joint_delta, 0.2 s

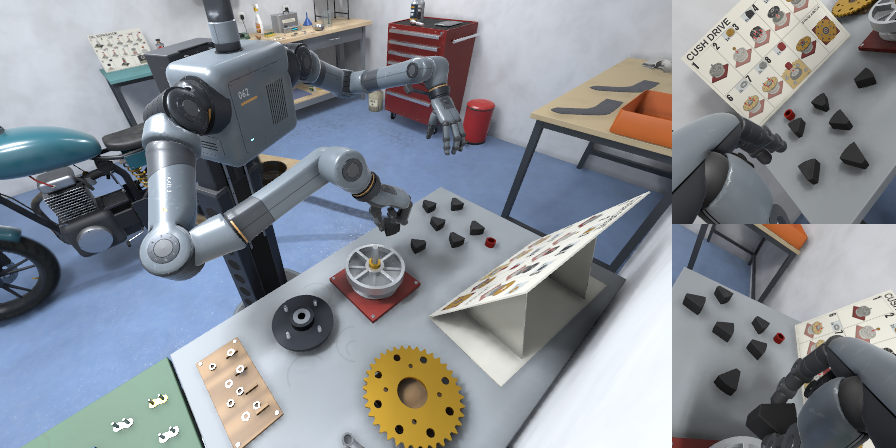R joints 28 51 -39 129 44 -68 25, 512 -75 169, 3 4 -100, 76 65 5, 12, tips 16 26 124, 25 67 125, 6 44 65, -13 42 58. L joints 3 61 4 117 78 -73 -17, 519 345 185, 0 0 -100, -76 65 0, 96, tips 17 13 122, 29 -106 123, 6 -107 125, -18 -107 121. Torso joints 733. Base. Camera 689 -622 668, -39 65 -66, 88 47 -6

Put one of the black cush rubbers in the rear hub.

R469555571517539495511488t501507499i500493499m500500500r500500500 L500500500501499500501500 B500500500
